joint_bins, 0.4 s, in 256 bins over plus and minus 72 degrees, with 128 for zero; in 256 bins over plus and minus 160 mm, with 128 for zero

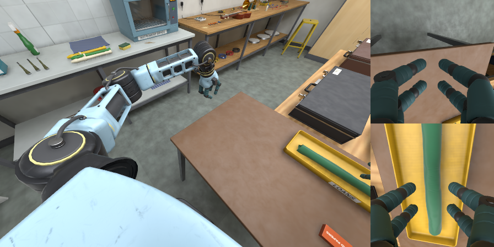R joints 100 56 -110 68 -85 72 29, 587 -434 111, 17 -5 -98, -94 30 -18, 45, tips 19 -30 131, 19 30 131, -19 30 131, -19 -30 131. L joints 76 43 -67 82 -108 82 18, 618 223 151, 33 -11 -94, 89 -29 35, 16, tips 19 16 131, 19 -16 131, -19 -16 131, -19 16 131. Torso joints 660. Base. Camera 117 41 554, 51 35 -79, 56 -83 0

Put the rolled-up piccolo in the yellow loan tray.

134 129 126 131 129 132 129 102 128 128 128 128 128 128 128 128 128 128 128 128 128 128 128 128 128 128 128 36 128 128 128 128 128 128 128 128 128 128 128 128 129 128 128 128
